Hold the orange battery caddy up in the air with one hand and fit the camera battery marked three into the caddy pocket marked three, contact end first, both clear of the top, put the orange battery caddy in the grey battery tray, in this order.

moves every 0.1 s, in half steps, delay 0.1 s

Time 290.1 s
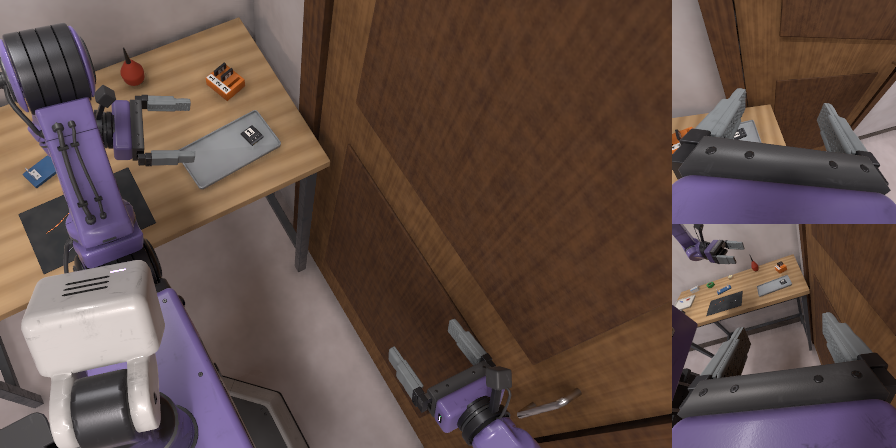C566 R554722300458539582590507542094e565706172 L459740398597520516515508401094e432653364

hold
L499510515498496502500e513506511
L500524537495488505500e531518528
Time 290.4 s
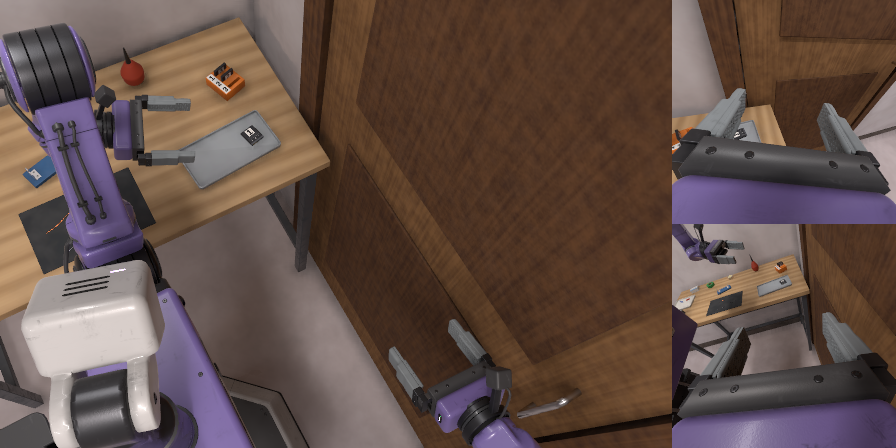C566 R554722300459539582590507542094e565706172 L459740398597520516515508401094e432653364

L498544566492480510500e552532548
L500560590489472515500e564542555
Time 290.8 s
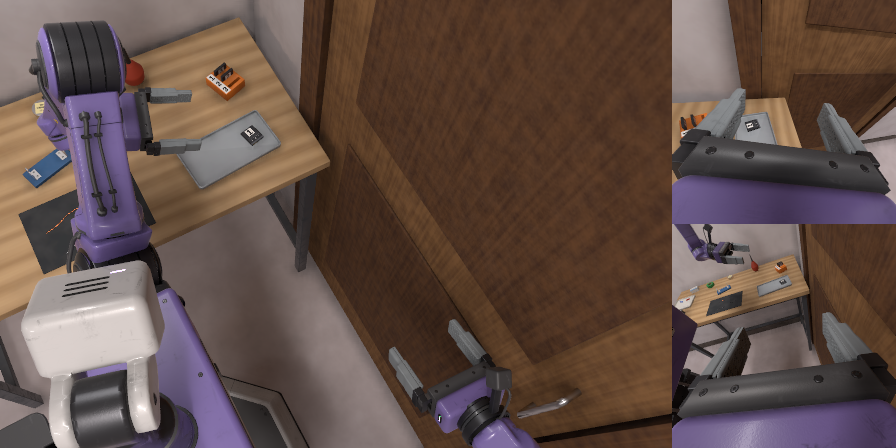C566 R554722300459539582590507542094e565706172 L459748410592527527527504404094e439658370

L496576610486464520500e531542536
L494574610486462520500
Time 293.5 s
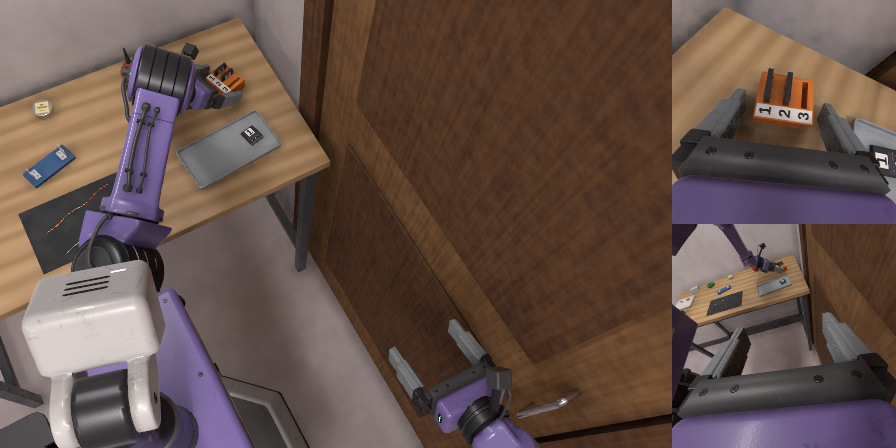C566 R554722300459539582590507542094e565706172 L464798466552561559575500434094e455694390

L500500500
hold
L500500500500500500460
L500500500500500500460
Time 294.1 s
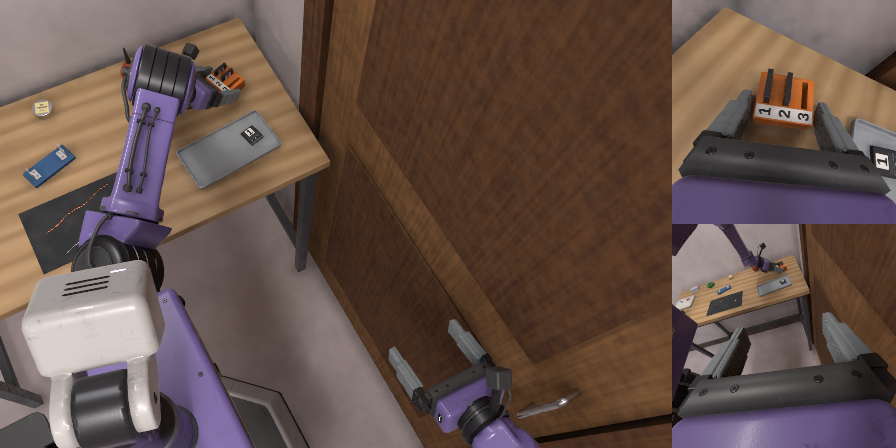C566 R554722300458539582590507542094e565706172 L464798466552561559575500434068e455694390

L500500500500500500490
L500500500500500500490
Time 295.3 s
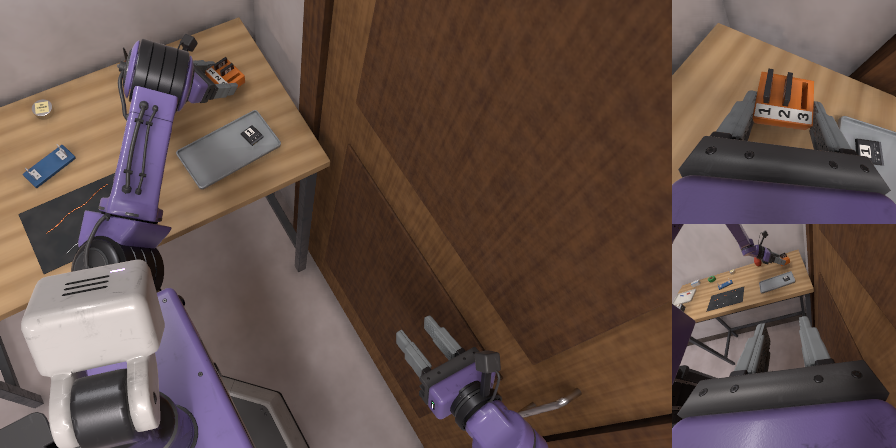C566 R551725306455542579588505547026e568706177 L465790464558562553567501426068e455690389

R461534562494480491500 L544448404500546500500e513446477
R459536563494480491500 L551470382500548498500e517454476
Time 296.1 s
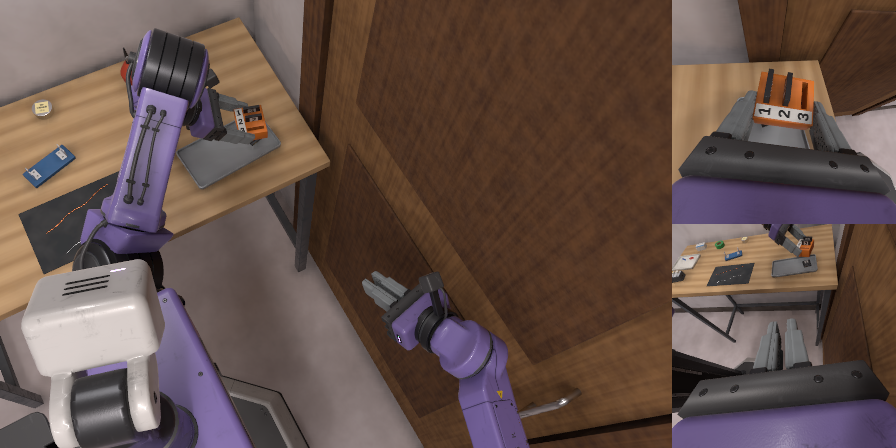C566 R537738328443553563574501567011e577704208 L482780425577561517521501402068e462674381

R461534562493482489500 L555494363498544500500e540476468
R461534562494482491500 L556494365498544500500e544478466
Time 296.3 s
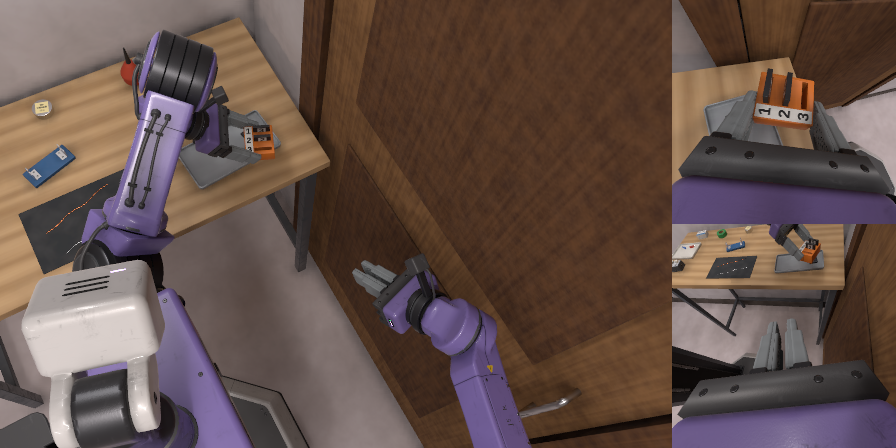C566 R533741334441556558570500572011e577704217 L487779413578562507508501400068e465672378

R461534564494482491500 L555492363500544498500e545480463
R461536564494480491500 L553494363500544498500e547482461
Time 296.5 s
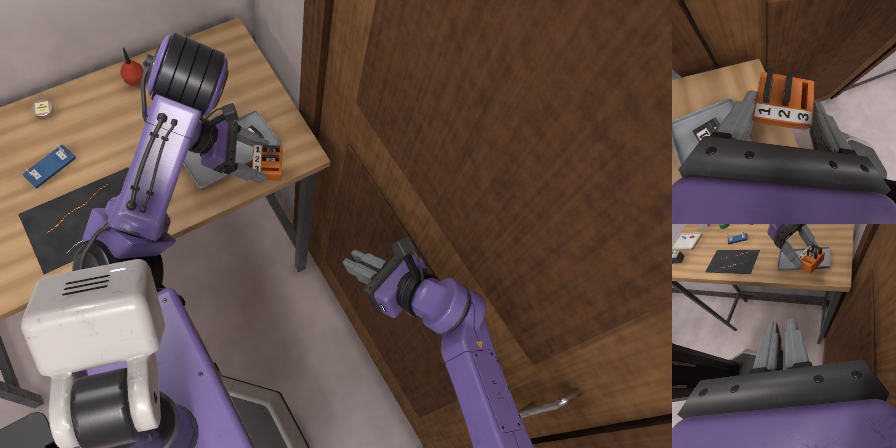C566 R530744339439559553566500575011e576704225 L492779401579562497495501400068e469670375

R461536562494482491500 L553494363500544498500e548484457
R461538562494482491500 L551494363498544498500e549484452
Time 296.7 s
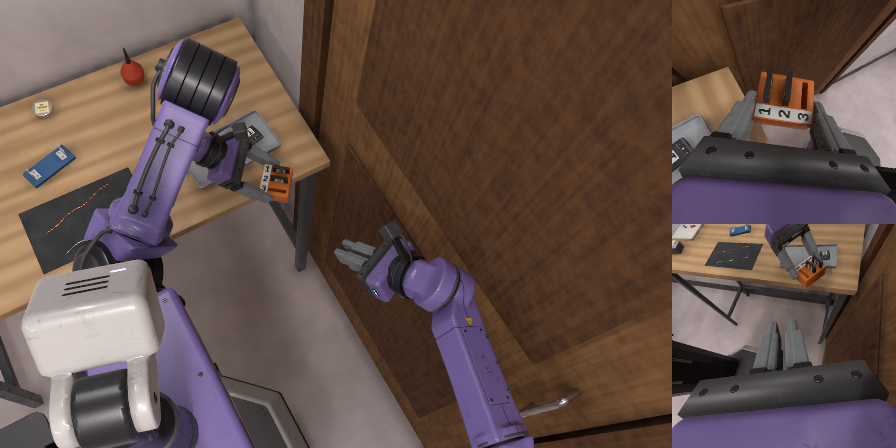C566 R526747345437561548561500579011e574705234 L496778389578561487483501402068e473668371

R460540560496482491500 L550494366498542500500e548484448
R461544554496486493500 L546494377500538500500e542486452
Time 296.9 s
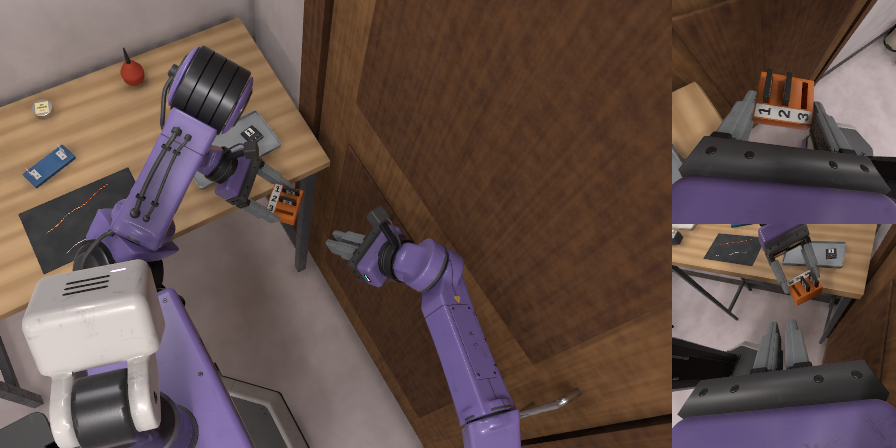C566 R523751351436564543556500583011e571705242 L501778378575561477470500405068e478667367

R459548546497490495500 L539494393500534500500e535488455
R463552535499494496500 L530496415500528498500e527492463
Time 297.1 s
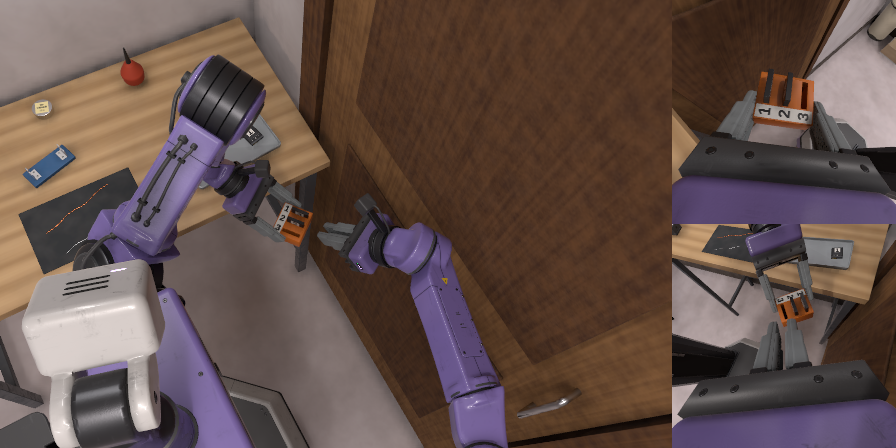C566 R519755356436566539552500585011e567707250 L505777367572562469460501408068e482665363

R467550526 L520496436498520498500e521496473
R475540518 L512498462498512498500e511498485
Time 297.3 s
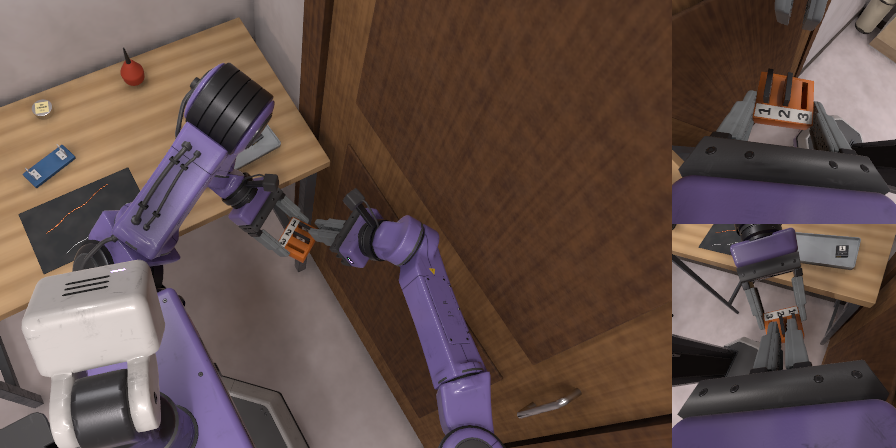C566 R516759359436567537550500586011e564709255 L508777360570561463452501412068e484664359

R482530512 L506498482
R489518507 L501500496500502500500
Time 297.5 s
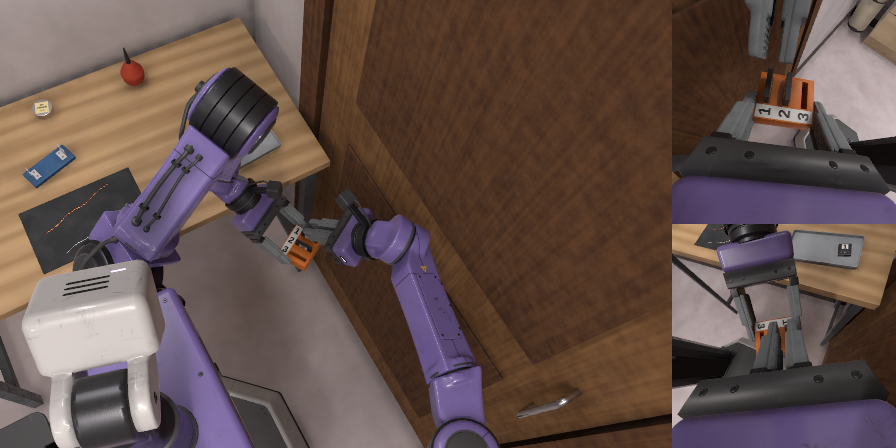C566 R514763360436567538550500586011e563711258 L509777357568561460450500414068e486664357

hold
hold
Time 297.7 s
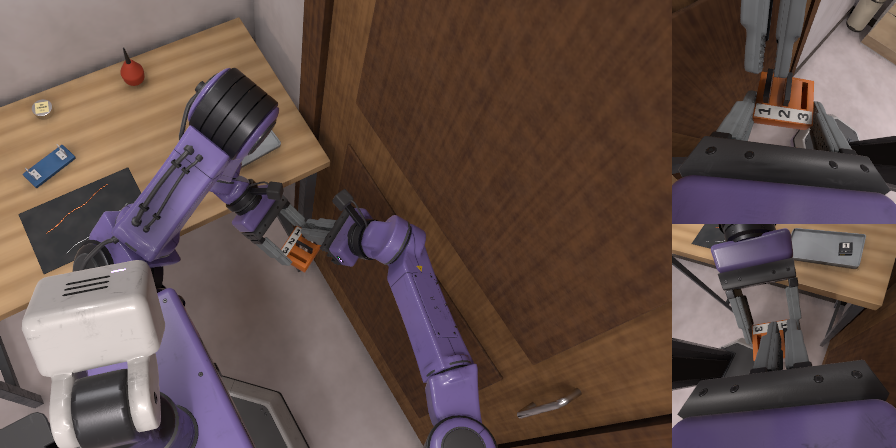C566 R513764361436567538550500586011e562712258 L509777357568561460449500414068e486664357

hold
R500506498498500500500
R498514500
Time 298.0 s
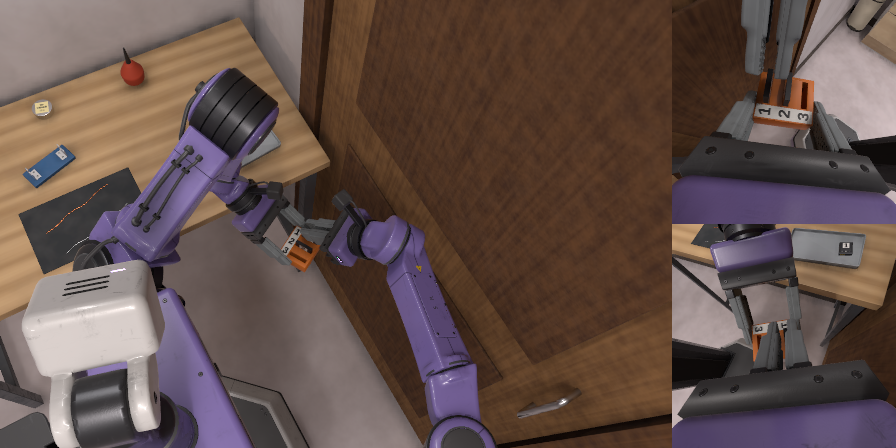C566 R513765361436567538551500586011e562713258 L509777357568561460449500414068e486664357

R496522501
R498524500
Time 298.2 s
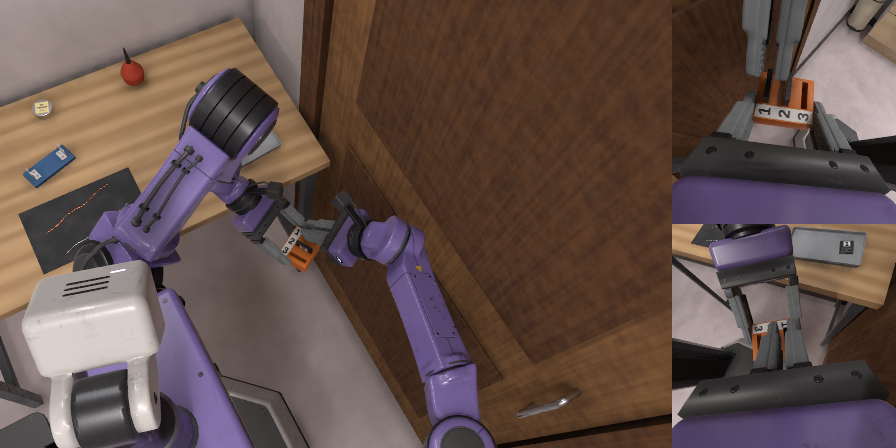C566 R513766361436567537551500586011e561713259 L509777357568561460449500414068e486664357

R500522500
R500518500
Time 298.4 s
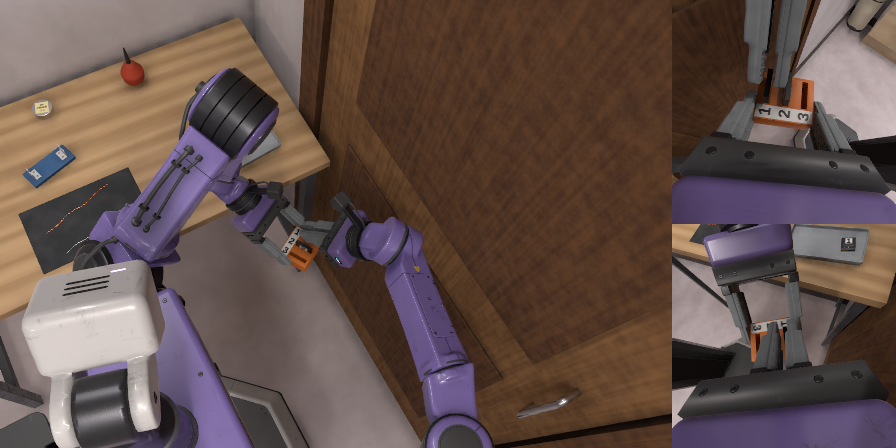C566 R512768361436567537550501586011e561714259 L509777357568561460449500414068e486664357

R500512500
hold
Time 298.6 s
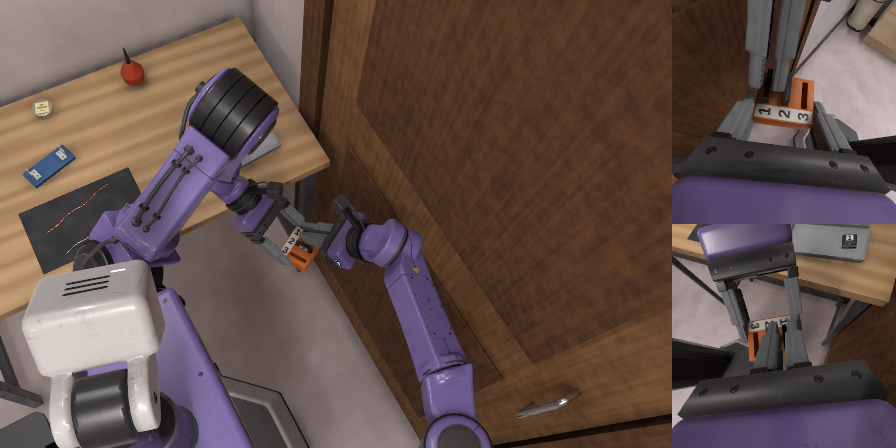C566 R512770361436567537550501586011e561715259 L509777357568561460449500414068e486664357

R500504498
hold
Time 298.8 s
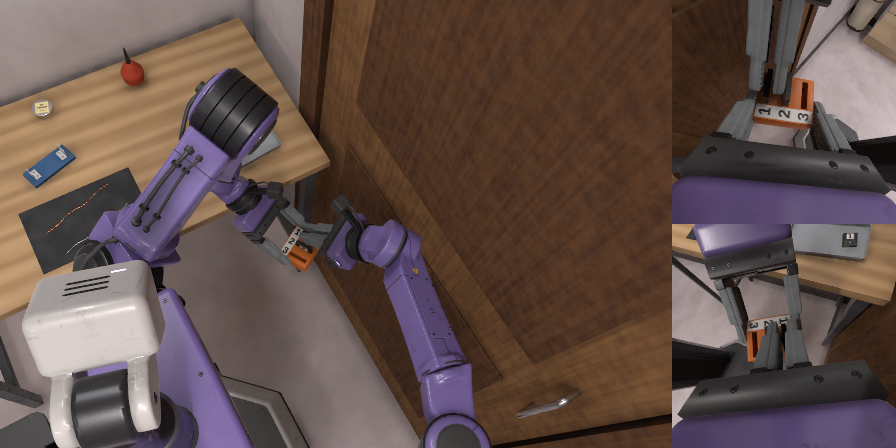C566 R512770361436567537550501586011e561716259 L509777357568561460449500414068e486664357

hold
hold
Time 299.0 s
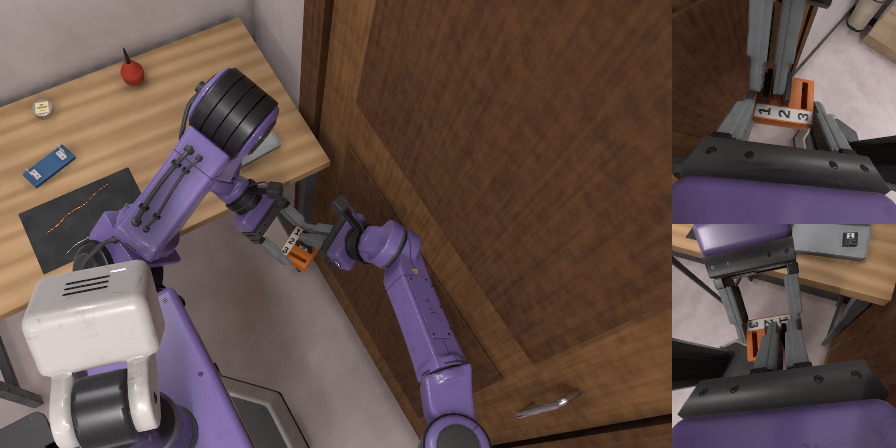C566 R512771361436567537551501586011e561716259 L509777357568561460449500414068e486664357

R500498500500500500489
hold
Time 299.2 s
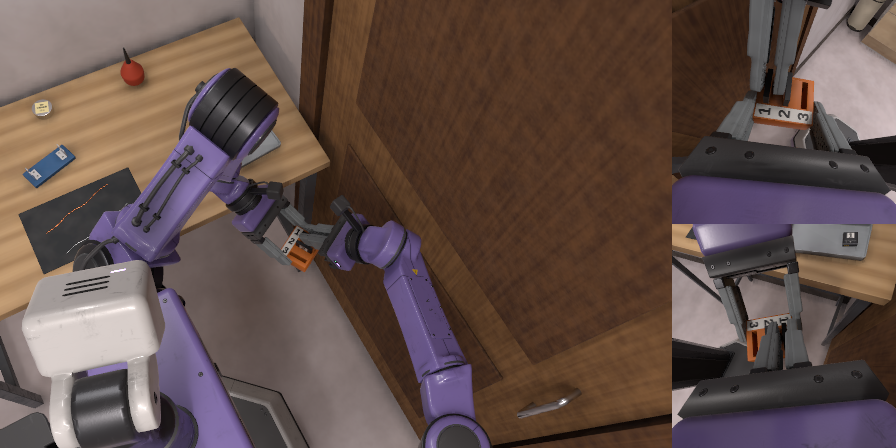C566 R512771361436567537551501586011e561716259 L509777357568561460449500414068e486664357

hold
hold
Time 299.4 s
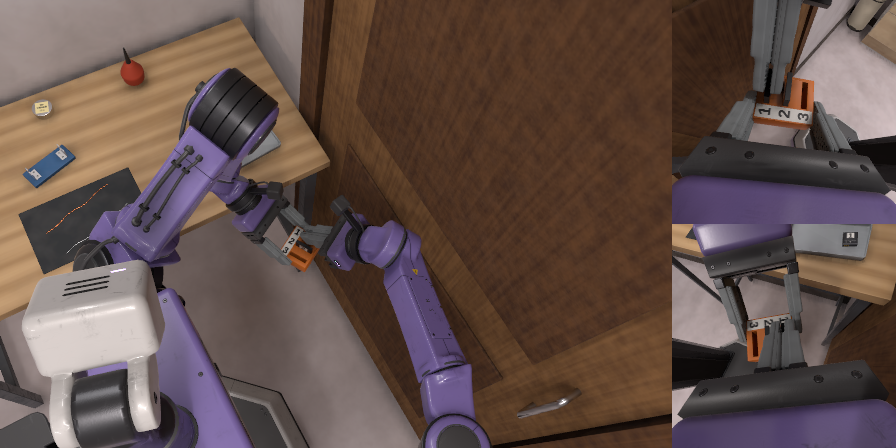C566 R512770361436567537551501586005e561716259 L509777357568561460449500414068e486664357

R500500500
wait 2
R500492500
R500482498
